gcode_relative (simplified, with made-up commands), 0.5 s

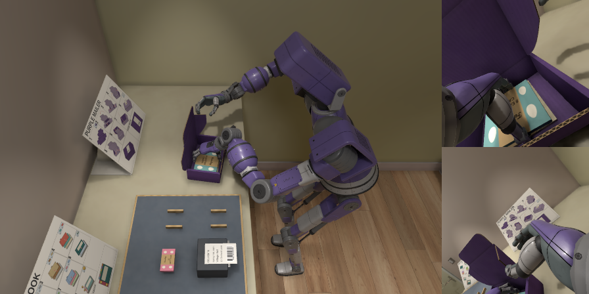R 520 -265 1012, 29 95 -14, 96 -28 6, 45, tips 15 17 124, 21 77 126, 4 77 125, -12 77 122. L 502 -101 860, 2 -1 -100, -99 14 -2, 96, tips 15 13 122, 21 -105 123, 4 -106 125, -12 -106 121. Base. Camera 447 903 2048, 0 -67 -74, -100 -1 1

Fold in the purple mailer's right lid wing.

T1 G91 G1 X26.4 Y69.8 Z-0.1 A0.0 B0.4 C1.9 S44.8
T2 G91 G1 X0.0 Y0.0 Z0.0 A0.0 B0.0 C0.0 S89.1
